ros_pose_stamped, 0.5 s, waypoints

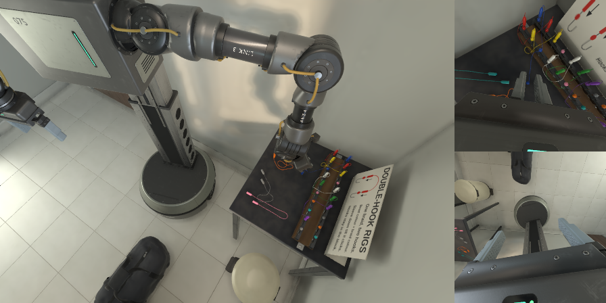R 313 -47 1188, 0 0 -100, 0 -100 0, 110. L 58 750 884, -25 54 -80, 90 43 1, 18. Base. Camera 524 557 1689, -47 -15 -87, -25 97 -3
right_pose: {position: {x: 0.3133, y: -0.0472, z: 1.1883}, orientation: {x: 1.000, y: -0.001, z: 0.000, w: 0.000}}
right_gripper: {position: 0.1100}
left_pose: {position: {x: 0.0577, y: 0.7501, z: 0.8837}, orientation: {x: -0.507, y: -0.803, z: -0.170, w: 0.264}}
left_gripper: {position: 0.0183}
base: {forward: 0.0000, left: 0.0000, turn_left: 0.000}

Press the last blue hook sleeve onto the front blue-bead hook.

right_pose: {position: {x: 0.3133, y: -0.0474, z: 1.1880}, orientation: {x: 1.000, y: 0.000, z: 0.000, w: 0.000}}
left_pose: {position: {x: 0.0836, y: 0.7152, z: 0.8508}, orientation: {x: -0.496, y: -0.835, z: -0.125, w: 0.205}}
base: {forward: 0.0001, left: 0.0000, turn_left: -0.001}
